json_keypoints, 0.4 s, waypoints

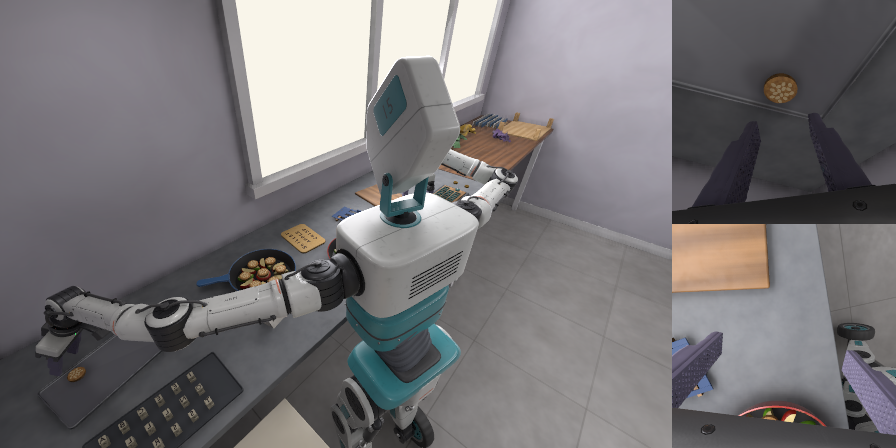R 389 -423 1038, 1 0 -100, -99 13 -1, 128. L 428 838 940, 25 40 -88, -84 54 0, 52. Base. Camera -372 480 1718, 69 -45 -57, -55 -84 0
{"right": {"points": [388.4, -423.2, 1157.9, 462.8, -432.5, 1038.6, 316.1, -413.5, 1037.3]}, "left": {"points": [397.8, 790.5, 1045.6, 397.2, 857.5, 939.7, 458.1, 818.8, 939.5]}, "base": [0.0, 0.0, 0.000]}

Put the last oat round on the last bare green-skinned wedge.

{"right": {"points": [388.3, -423.5, 1157.7, 462.7, -432.8, 1038.3, 315.9, -413.8, 1037.1]}, "left": {"points": [398.2, 790.4, 987.7, 397.7, 857.7, 882.0, 458.5, 818.9, 881.6]}}
